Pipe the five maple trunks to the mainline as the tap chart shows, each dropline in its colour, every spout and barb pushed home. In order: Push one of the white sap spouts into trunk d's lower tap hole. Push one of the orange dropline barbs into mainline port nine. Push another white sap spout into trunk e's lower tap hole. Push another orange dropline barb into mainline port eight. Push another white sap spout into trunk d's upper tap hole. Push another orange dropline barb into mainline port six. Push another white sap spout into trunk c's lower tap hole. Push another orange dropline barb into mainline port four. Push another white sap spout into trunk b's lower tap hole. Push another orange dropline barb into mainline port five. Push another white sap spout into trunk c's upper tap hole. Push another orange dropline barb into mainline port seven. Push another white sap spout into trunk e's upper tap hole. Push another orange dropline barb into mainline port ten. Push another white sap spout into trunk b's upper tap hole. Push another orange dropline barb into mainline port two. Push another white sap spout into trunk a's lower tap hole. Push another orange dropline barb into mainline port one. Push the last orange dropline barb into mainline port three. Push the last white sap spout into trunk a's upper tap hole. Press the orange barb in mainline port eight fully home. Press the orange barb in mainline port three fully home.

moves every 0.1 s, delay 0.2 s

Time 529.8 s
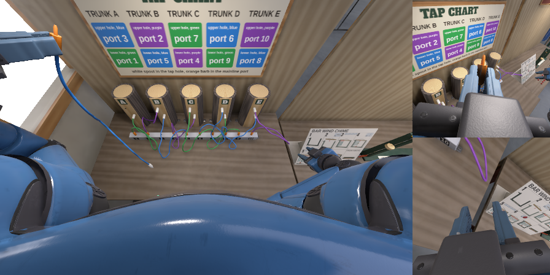C562 R615651311508580559570453554037e553650245 L427536317567526569572501430014e375599284 E500562

hold
L492506497499498500500
L483514495499496500500
L472523491499494500500
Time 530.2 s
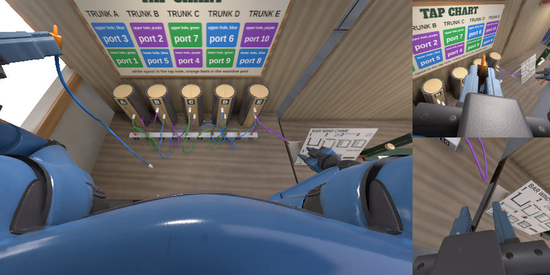C562 R615651311508580559570453554037e553650245 L427536317567526570572500430014e375599284 E500562

L462529488499492501500
L456534487500491501500
L454538487500491500500
L457541488499491500500
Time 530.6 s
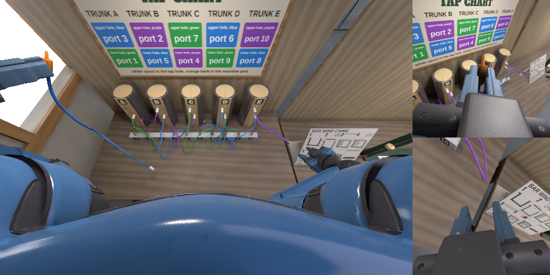C562 R615651311508580559570453554037e553650245 L413547313559527576579500438014e376609271 E500562

L465544492499493500500
L485546502
L506546511499501501500
L522543516499505501500
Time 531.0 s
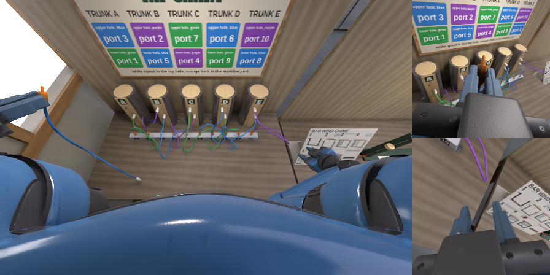C562 R615651311508580559570453554037e554650245 L397566309551526582585499447014e385625257 E500562

L530539519499507501500
L531537520500506501500
L529537521500505501500
L525538523499504502500
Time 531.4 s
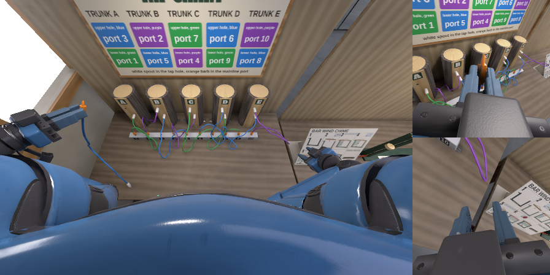C562 R615651311508580559570453554037e553650245 L406584316557527578581500441014e404639258 E500562

L521539526498502504500
L517539529498499505500
L514540532498497506500
L512542533497496510500
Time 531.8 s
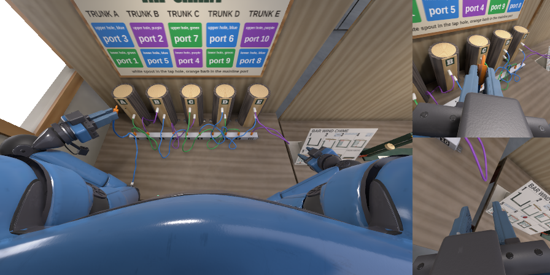C562 R615651311508580559570453554037e553650245 L416602328559531574578502437014e422646258 E500562

L511543532495495514500
L509543530494495520500
L506543527493495525500
L503539519492497528500
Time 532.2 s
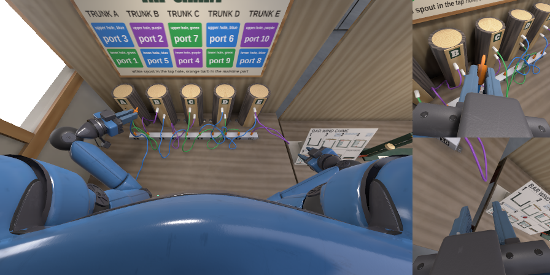C562 R615651311508580559570453554037e553650245 L422621342549545575580512441014e434649256 E500562

L501534510492499529500
L500531503492502530500
L498529498493505531500
L497527495493507531500
